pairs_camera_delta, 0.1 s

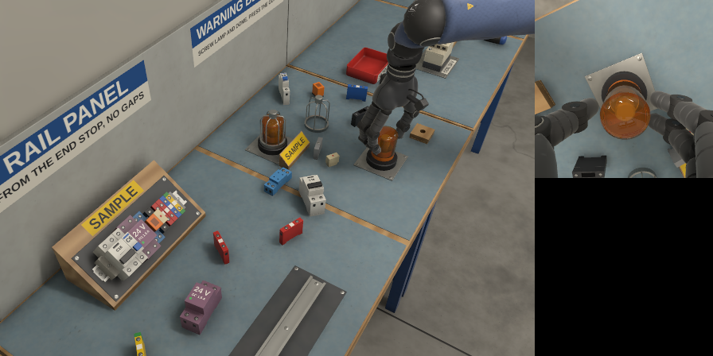R 288 -98 1277, -1 72 70, -85 36 -39, 61, tips 0 -43 176, 15 41 178, -15 41 178. Base. Camera 903, 0 -71 -70

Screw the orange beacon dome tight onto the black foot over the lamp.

position x=-1 y=-1 z=+0 rotation rx=+0.5 ry=-17.5 rz=-16.5 grip=+1 thumb thumb_x=+0 thumb_y=+0 thumb_z=+0 index index_x=+0 index_y=+1 index_z=+0 middle middle_x=+0 middle_y=+0 middle_z=+0 | base forward=+0 left=+0 turn_left=+0.0
